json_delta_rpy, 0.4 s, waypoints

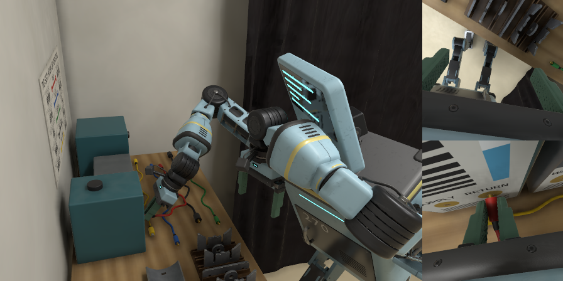R 499 -422 926, 56 -20 -80, -32 -95 1, 15. L 359 -69 1132, 0 0 -100, 0 -100 0, 110. Base. Camera 897 439 1615, -55 -73 -41, -81 58 4

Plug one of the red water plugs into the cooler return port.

{"right": {"position": {"x": -18.2, "y": 6.9, "z": 0.1}, "rotation": {"roll": 0.0, "pitch": -0.2, "yaw": 0.1}, "grip": 0.00}, "left": {"position": {"x": 0.0, "y": 0.2, "z": 0.0}}, "base": {"forward": -0.4, "left": 0.2, "turn_left": 0.0}}
